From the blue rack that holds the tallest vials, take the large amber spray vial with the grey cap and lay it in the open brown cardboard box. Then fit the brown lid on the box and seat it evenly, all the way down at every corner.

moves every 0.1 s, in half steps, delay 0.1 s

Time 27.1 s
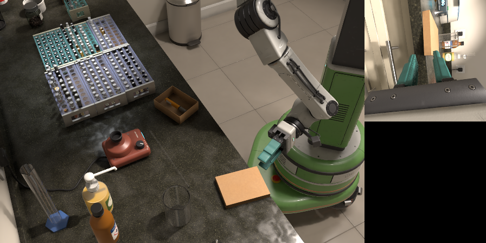C548 R543744425432524431483403483032e540661487

R490500492500504500493
R478502484500508500500
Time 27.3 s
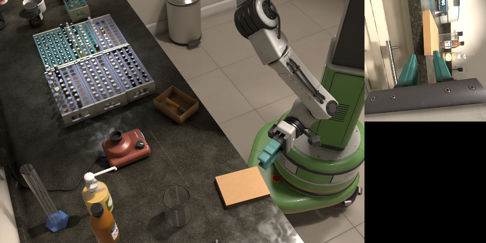C548 R543744425432524431483403483032e540661487

R474502480502508500500
R476500482502508500500
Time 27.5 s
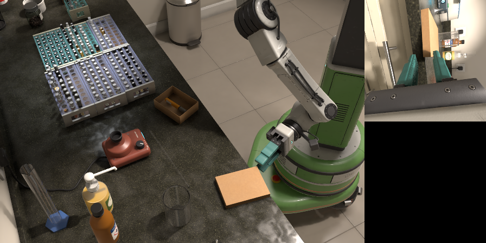C548 R540744423429524434482403483028e540662487

R484500488
hold
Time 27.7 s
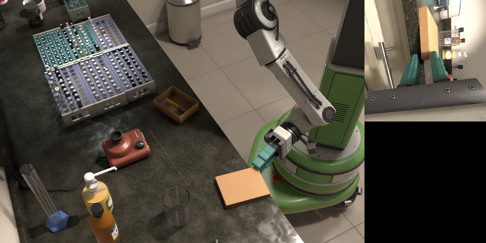C548 R538744421427525436482403483025e540662487

hold
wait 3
R500498500500500500497
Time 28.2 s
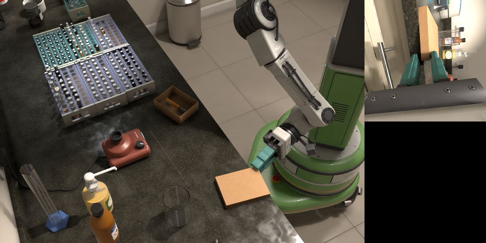C548 R537745421427525436482403483025e540662488

hold
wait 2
R502500500500500500497
